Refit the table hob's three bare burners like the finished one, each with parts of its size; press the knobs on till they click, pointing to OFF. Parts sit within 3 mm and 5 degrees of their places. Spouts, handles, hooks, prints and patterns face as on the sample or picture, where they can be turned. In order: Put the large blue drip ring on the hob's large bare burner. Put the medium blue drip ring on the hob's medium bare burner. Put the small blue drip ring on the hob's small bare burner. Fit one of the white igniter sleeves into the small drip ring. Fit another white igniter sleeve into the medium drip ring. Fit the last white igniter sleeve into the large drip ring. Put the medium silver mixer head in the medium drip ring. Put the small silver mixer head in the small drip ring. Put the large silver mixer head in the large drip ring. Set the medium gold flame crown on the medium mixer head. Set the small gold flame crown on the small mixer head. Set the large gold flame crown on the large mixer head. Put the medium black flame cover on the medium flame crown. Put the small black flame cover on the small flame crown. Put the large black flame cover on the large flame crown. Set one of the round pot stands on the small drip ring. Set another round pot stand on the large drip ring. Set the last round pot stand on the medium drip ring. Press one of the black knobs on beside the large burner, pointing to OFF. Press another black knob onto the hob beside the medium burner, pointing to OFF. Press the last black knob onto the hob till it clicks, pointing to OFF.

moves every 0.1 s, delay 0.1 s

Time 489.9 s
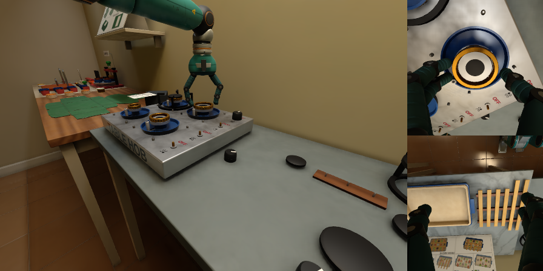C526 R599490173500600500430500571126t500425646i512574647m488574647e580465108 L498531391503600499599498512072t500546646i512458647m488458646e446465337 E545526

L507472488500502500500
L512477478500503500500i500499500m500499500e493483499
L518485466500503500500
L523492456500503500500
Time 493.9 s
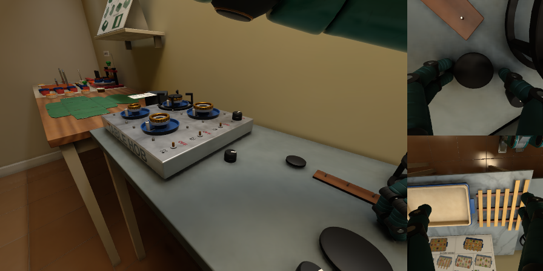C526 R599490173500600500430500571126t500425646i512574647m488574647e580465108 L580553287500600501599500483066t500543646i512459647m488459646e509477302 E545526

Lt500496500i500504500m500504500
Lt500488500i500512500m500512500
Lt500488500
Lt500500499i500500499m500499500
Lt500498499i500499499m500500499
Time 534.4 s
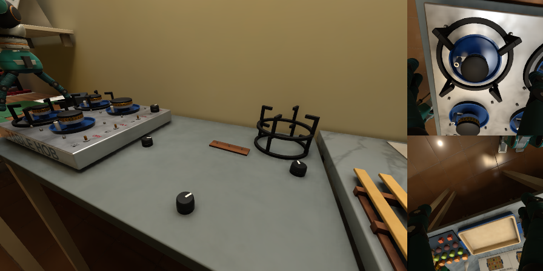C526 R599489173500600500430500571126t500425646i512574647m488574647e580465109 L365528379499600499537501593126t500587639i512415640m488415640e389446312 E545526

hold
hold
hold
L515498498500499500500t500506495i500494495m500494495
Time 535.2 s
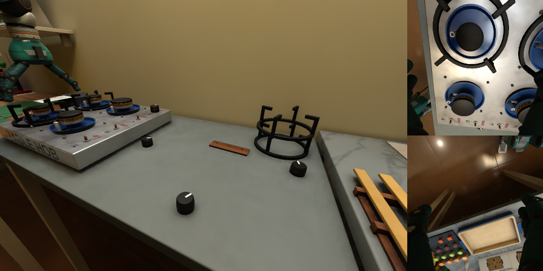C526 R599490173500600501430500571126t500425646i512574647m488574647e580465108 L379523377499600499534501594126t500592634i512410635m488410635e386442308 E545526

L554496493499497500500
L555496493500497500500
L555496493500497500500
L555497493500497499500
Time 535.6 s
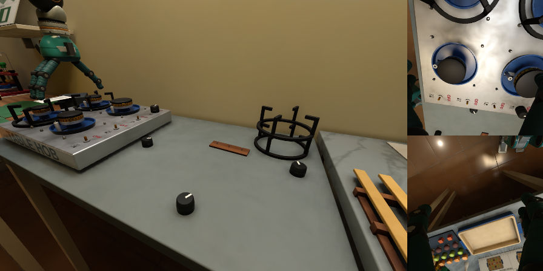C526 R599490173500600500430500571126t500425646i512574647m488574647e580465108 L403521374498600499530501595126t500592634i512409635m488408635e385440306 E545526

L555497494500497499500
L555497494500497499500
L555498493500497500500
L555498493500497500500
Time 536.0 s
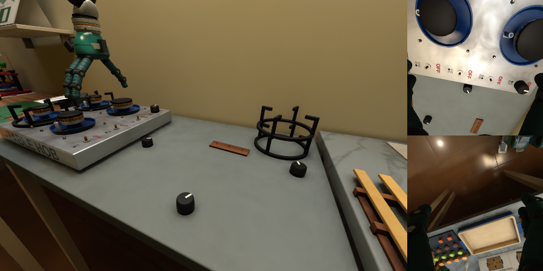C526 R599490173500600500430500571126t500425646i512574647m488574647e580465108 L427520371499600499526501597126t500592634i512409635m488408636e388441310 E545526

L555498494500497500500
L554499494500496499500
L555499493500497499500
L555499493500497500500
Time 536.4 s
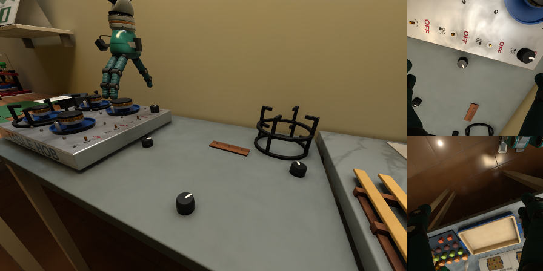C526 R599490173500600500430500571126t500425646i512574647m488574647e580465108 L451519368499600499521501598126t500592634i512409635m488408636e396445318 E545526

L555500494500497500500e533507522
L555500494500497500500
L555499494501497500500
L555500493500497499500
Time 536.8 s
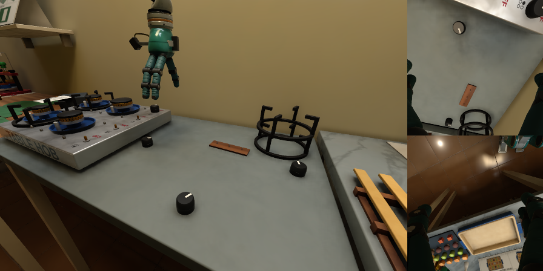C526 R599490173500600500430500571126t500425646i512574647m488574647e580465108 L475518366499600499517501599126t500592634i512409635m488408636e410448327 E545526

L555501493500497499500
L555502494500497500500
L555502494501497500500
L555502493501497500500e548504506
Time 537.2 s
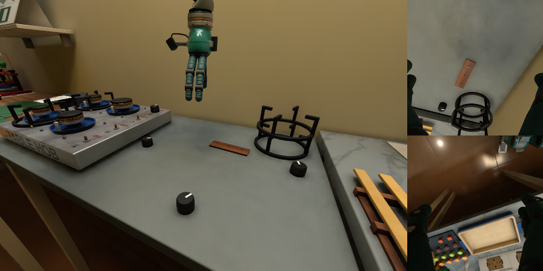C526 R599490173500600500430500571126t500425646i512574647m488574647e580465108 L499519363499600499512501599126t500592634i512409635m488408636e428452334 E545526

L555501493501497499500
L555502494500497499500
L555503494500497500500
L555503494501497500500
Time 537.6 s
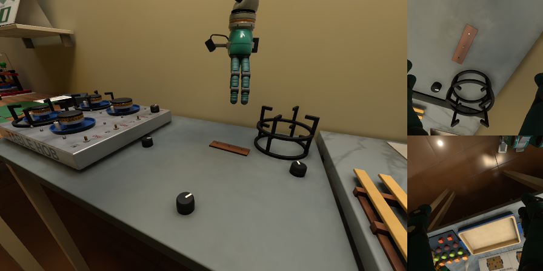C526 R599490173500600500430500571126t500425646i512574647m488574647e580465108 L523520360500600499507501600126t500592634i512409635m488408636e450455336 E545526

L554504493501497499500
L553505493501497499500
L550507494
L537513496501498500500
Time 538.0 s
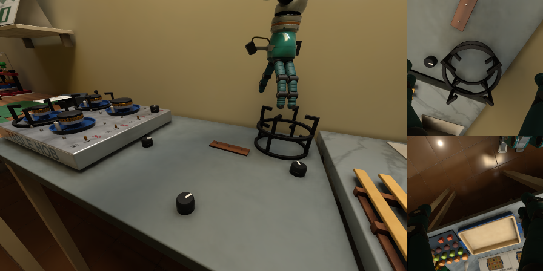C526 R599490173500600500430500571126t500425646i512574647m488574647e580465108 L546522357500600500503500600126t500592634i512409635m488408636e474459330 E545526

L522517498501497500500
L509513500
hold
L500500501
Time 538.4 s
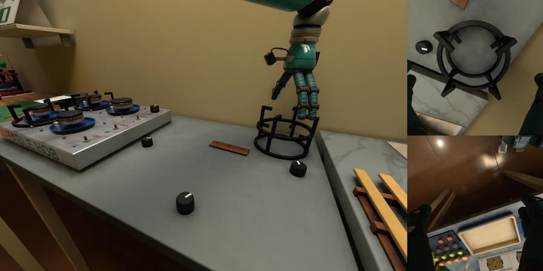C526 R599490173500600500430500571126t500425646i512574647m488574647e580465108 L555527356499600500500500600126t500592634i512409635m488408636e488464323 E545526

hold
L500502500t500496503i500503503m500504503
L501509500499500499500i500502502m500505503
L502517500m500503502
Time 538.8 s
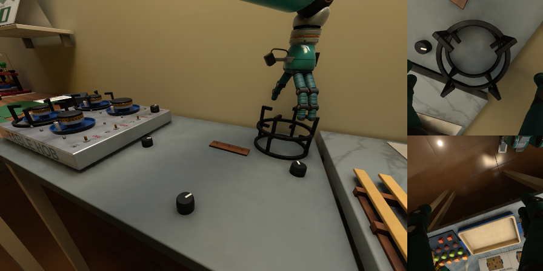C526 R599490173500600500430500571126t500425646i512574647m488574647e580465108 L555528356500600500500500600126t500591635i512410636m488410637e488464323 E545526

L502521500499500500500t500495503i500503502m500505503
L502521500t500499500i500501501m500501500
L501518500t500501500m500499500
L500515500t500502499m500498499
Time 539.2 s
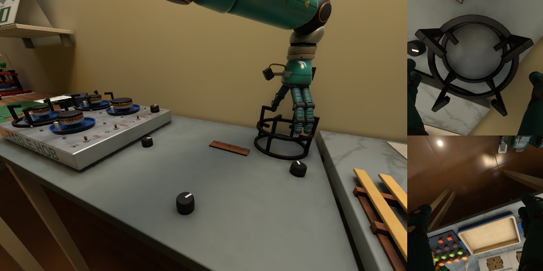C526 R599490173500600500430500571126t500425646i512574647m488574647e580465108 L556537356500600499500501600126t500587638i512412638m488414639e490469322 E545526

L500510501
L500507500
hold
L500501500499500500500
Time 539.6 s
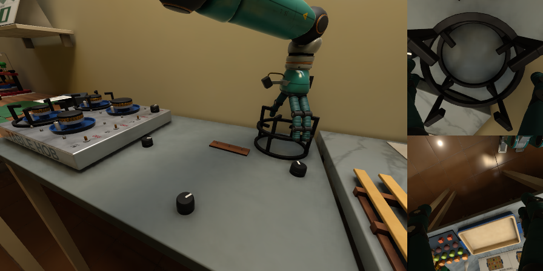C526 R599490173500600500430500571126t500425646i512574647m488574647e580465108 L556541356500600499500501600126t500589637i512412638m488412638e491471321 E545526

hold
hold
Lt500496503i500505503m500505503
Lt500488508i500512508m500513508
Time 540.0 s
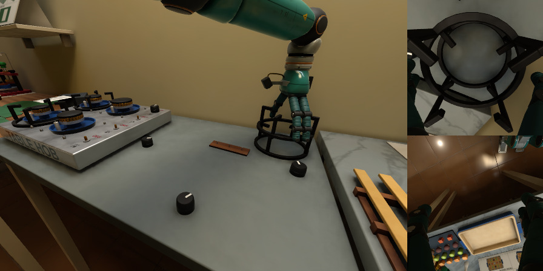C526 R599490173500600500430500571126t500425646i512574647m488574647e580465108 L556541356500600498500502600126t500589637i512412638m488412638e491472321 E545526

L499500499t500488508i500512508m500513508
Lt500488506i500512506m500512506
Lt500498500i500501500m500502500
Lt500491503i500506502m500507502
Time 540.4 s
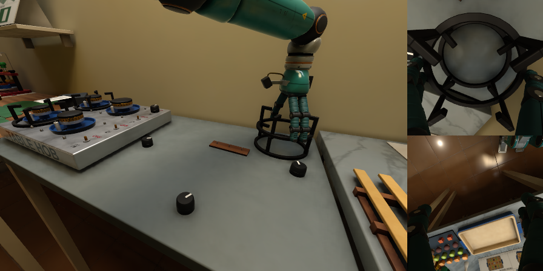C526 R599490173500600500430500571126t500425646i512574647m488574647e580465108 L555540356500600498500502600126t500581643i512420644m488421644e491471321 E545526

Lt500483506i500511504m500512504
Lt500481506i500513504m500514505
Lt500480507i500515505m500516506
hold
Li500515506m500517506
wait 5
L496489502
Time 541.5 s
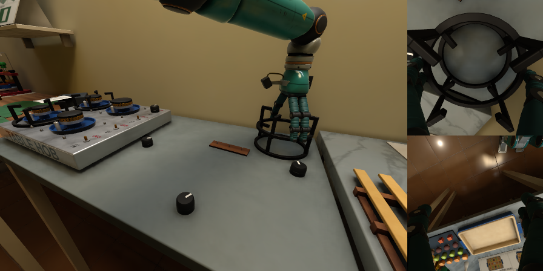C526 R599490173500600500430500571126t500425646i512574647m488574647e580465108 L555541356500600498500502600126t500579643i512421643m488421643e491471321 E545526

L490478504501502500500
L477474509501503500500
L464479512500503500500
L454484516499504500500
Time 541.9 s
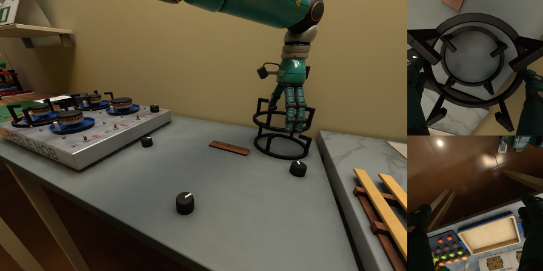C526 R599490173500600501430500571126t500425646i512574647m488574647e580465108 L550534357500600499503501600126t500579643i512421644m488421643e484467326 E545526

L451488517499504500500
L450490516499504500500
L451491516499504500500
L451491517500504500500
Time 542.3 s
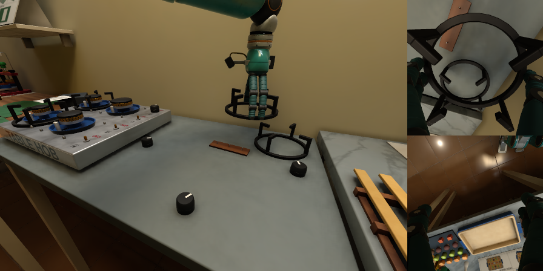C526 R599490173500600501430500571126t500425646i512574647m488574647e580465108 L530529364500600499509501600126t500579643i512421644m488421644e463462334 E545526

L450492517500504501500
L449493516499504501500
L450493516499504500500
L450494517500504500500
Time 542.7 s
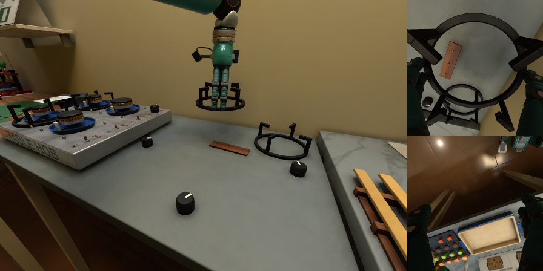C526 R599490173500600501430500571126t500425646i512574647m488574647e580465108 L508525372499600498515502599126t500579643i512421644m488421644e444458336 E545526

L450493517500504500500
L450494517499504501500e469491494
L450495517499503501500
L450496517500503500500
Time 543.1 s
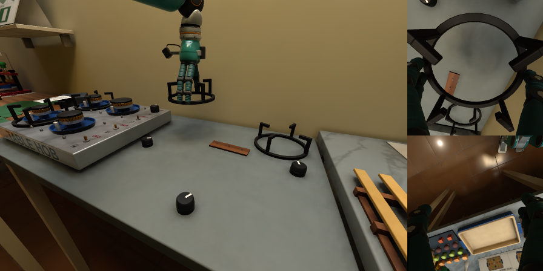C526 R599489173500600500430500571126t500425646i512574647m488574647e580465108 L486523379499600498521502598126t500579643i512421644m488421644e428455334 E545526

L450496517500504500500
L449497517500504501500
L450497517500504501500
L450497517500504500500i500513505
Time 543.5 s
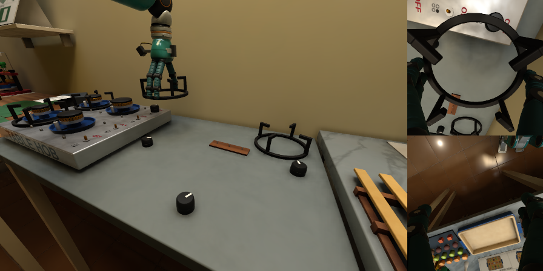C526 R599489173500600501430500571126t500425646i512574647m488574647e580465108 L464522387499600498526502596126t500579643i512421644m488421644e417454331 E545526

L450498517500504500500
L449500517500504500500
L451501517500504500500
L452503517501504501500
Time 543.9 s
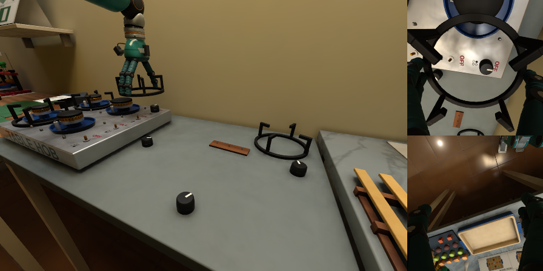C526 R599489173500600501430500571126t500425646i512574647m488574647e580465108 L442522394499600498532502595126t500579643i512421644m488421644e411454329 E545526

L456506515500504501500
L467512511500504500500
L480516506500503500500
L491511503
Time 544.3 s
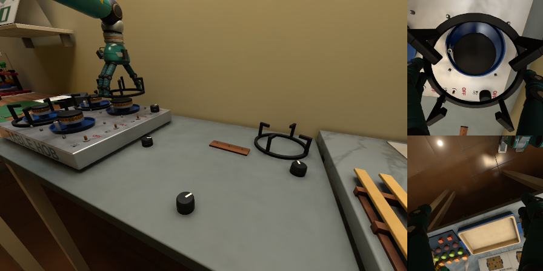C526 R599489173500600500430500571126t500425646i512574647m488574647e580465108 L424525400499600498538502592126t500579643i512421644m488421644e410457329 E545526

hold
hold
hold
L499506499501501500500
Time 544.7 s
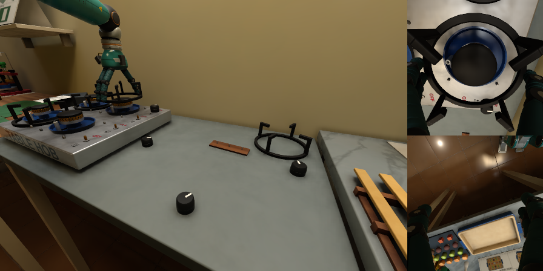C526 R599489173500600500430500571126t500425646i512574647m488574647e580465108 L422528401498600498539503592126t500579643i512421644m488421644e411459329 E545526

L499514499
L499518499501500501500
L500516500
L499513500
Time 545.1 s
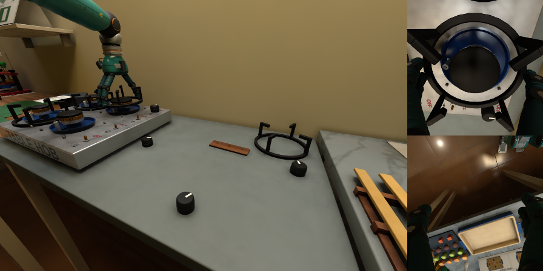C526 R599489173500600500430500571126t500425646i512574647m488574647e580465108 L421534401498600499540501592126t500579643i512421644m488421644e410460329 E545526

L500509500
L500507499
L500506500
L500504500
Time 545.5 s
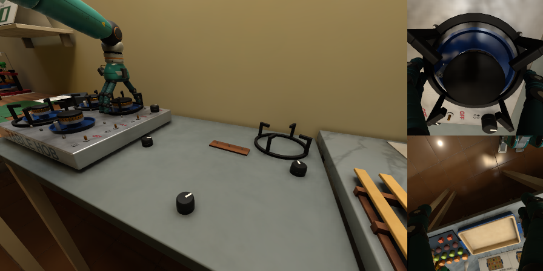C526 R599489173500600500430500571126t500425646i512574647m488574647e580465108 L421539401497600499540502592126t500579643i512421644m488421644e411462330 E545526

L501503500
hold
hold
hold
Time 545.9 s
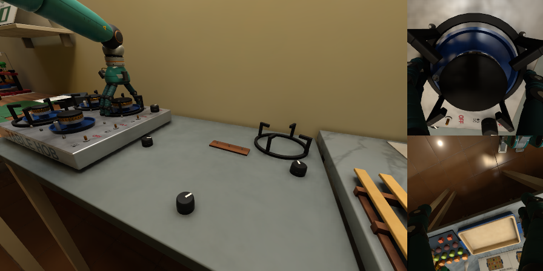C526 R599489173500600500430500571126t500425646i512574647m488574647e580465108 L421541401497600500540501592126t500579643i512421644m488421644e411463330 E545526

Lt500485505i500509503m500513505
Lt500495502i500503501m500504502
Lt500501500i500499500m500499500
L500498500t500502499i500498499m500498499
L500497500t500503498i500497498m500497498
L500496500t500504497i500496497m500496497
L500492500t500505496i500496497
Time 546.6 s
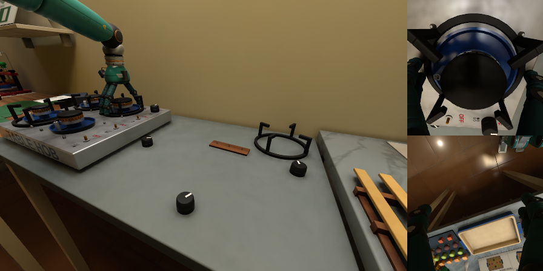C526 R599489173500600500430500571126t500425646i512574647m488574647e580465109 L421540401497600500540501592126t500581642i512419643m488419643e411463330 E545526

L500486500
L500478500t500502499
L500473500
L500473500
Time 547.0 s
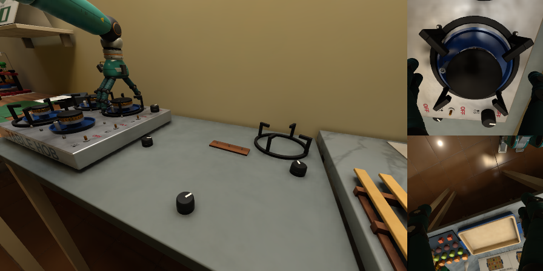C526 R599489173500600500430500571126t500425646i512574647m488574647e580465109 L421534401497600500540501592126t500586638i512415640m488415640e410460329 E545526

L500478499
L500488500
L500496500
hold
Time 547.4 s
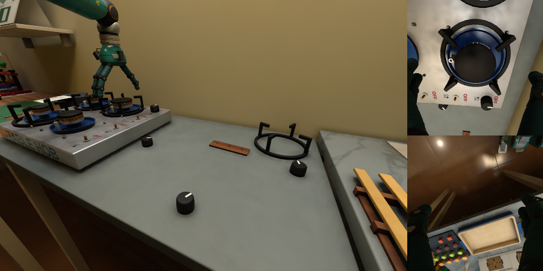C526 R599489173500600500430500571126t500425646i512574647m488574647e580465109 L421525401497600500540501592126t500586639i512415640m488415640e409457329 E545526

hold
L514499496t500504497i500496497m500496497e501494499
L530499490500499500500t500506495i500494495m500494495
L542498486500498500500i500495496
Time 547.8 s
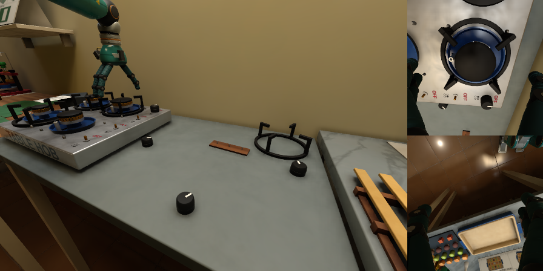C526 R599489173500600500430500571126t500425646i512574647m488574647e580465108 L423525400497600500540501592126t500587638i512414639m488415640e409456328 E545526

L548499483500497500500
L552499483
L553499483500498499500
L553500482500497499500
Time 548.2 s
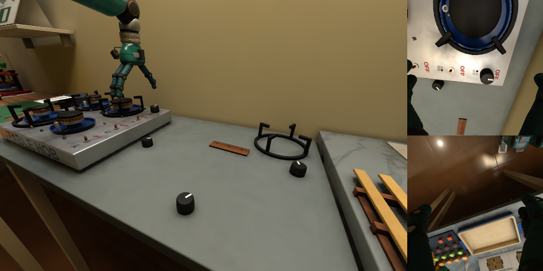C526 R599490173500600500430500571126t500425646i512574647m488574647e580465108 L443524394497600500537501593126t500592634i512409635m488409635e410454329 E545526

L551501482
L552502482500498500500
L552502483500497500500e524501508
L552502483500497499500
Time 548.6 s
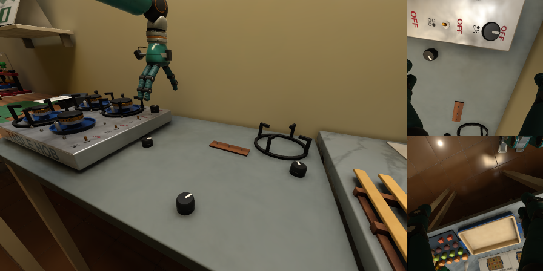C526 R599490173500600500430500571126t500425646i512574647m488574647e580465108 L466525386498600500533501594126t500592634i512409635m488409635e418455332 E545526

L552503482500498499500
L552503482500498500500
L552504483500498500500
L552505483500497499500
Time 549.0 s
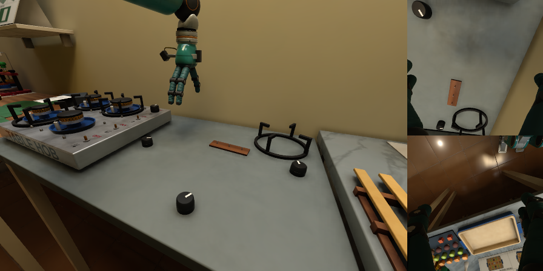C526 R599489173500600500430500571126t500425646i512574647m488574647e580465109 L489526378498600500529501596126t500592634i512409635m488409635e430456335 E545526

L552505483
L551506483500498500500
L552507482500497500500
L551507482
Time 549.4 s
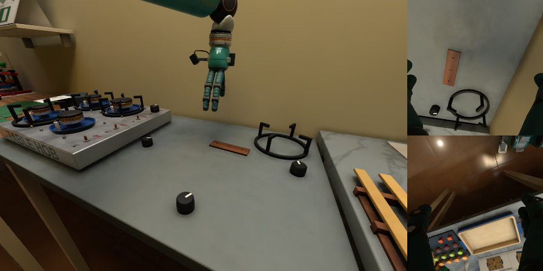C526 R599489173500600500430500571126t500425646i512574647m488574647e580465109 L512528371499600500526501597126t500592634i512409635m488409635e447460336 E545526

L551508483501498499500
L551508483501497499500
L551509483
L550511483500498500500
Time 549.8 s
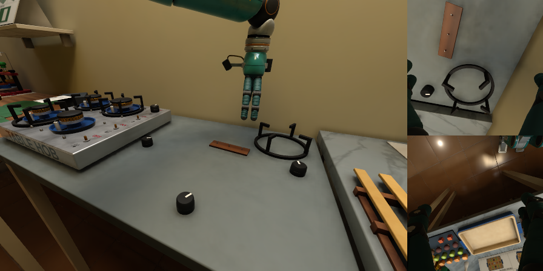C526 R599489173500600500430500571126t500425646i512574647m488574647e580465108 L534531363499600500522500598126t500592634i512409635m488409635e466464333 E545526

L547513484501498499500
L534517488501498499500
L520519494501498499500
L509513498
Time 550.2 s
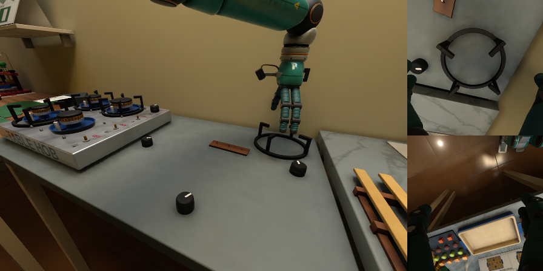C526 R599490173500600500430500571126t500425646i512574647m488574647e580465109 L553537357500600500519500598126t500592634i512409635m488409635e486469324 E545526

hold
L500500500500500500500
hold
hold
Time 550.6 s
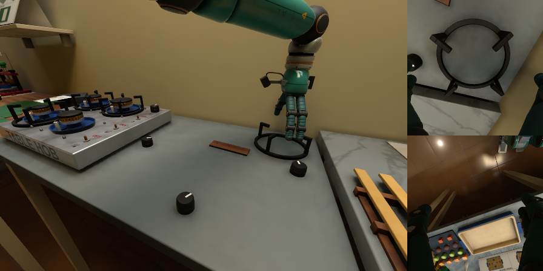C526 R599489173500600500430500571126t500425646i512574647m488574647e580465108 L555540356500600500518500598126t500592634i512409635m488409635e489471322 E545526

L500510500t500498503i500503503m500503503
L501519500499500500500t500499501i500501501m500501501
L501524499t500493504i500507504m500506504
L501522500499500500500t500498501i500502501m500502501
